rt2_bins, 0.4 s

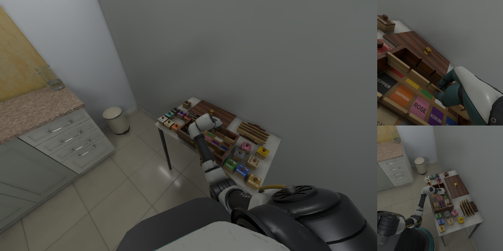R 512 -351 86, 7 -11 -99, 55 -83 13, 0, tips 15 38 124, 21 53 125, 6 52 124, -10 40 60, -20 35 59. Base. Camera 65 -30 699, 63 -23 -74, -35 -94 0

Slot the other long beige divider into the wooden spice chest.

0 128 131 125 128 126 130 255 128 128 128 128 128 128 128 128 128 128 128 128 128 128 128 128 128 128
